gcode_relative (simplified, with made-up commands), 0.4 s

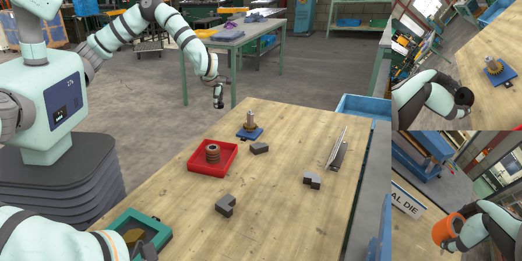R 593 -598 147, 0 0 -100, 85 -53 0, 44, tips 13 10 105, 18 67 105, 3 66 105. L 561 247 168, 0 0 -100, -12 -99 0, 31, tips 13 -16 104, 18 -62 105, 3 -59 105. Base. Camera 671 -725 594, -18 86 -48, 98 17 -6

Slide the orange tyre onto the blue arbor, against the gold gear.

T1 G91 G1 X-6.3 Y80.9 Z20.6 A-0.3 B-0.1 C11.1 S29.5
T2 G91 G1 X0.0 Y0.0 Z0.0 A0.0 B0.0 C0.0 S16.0
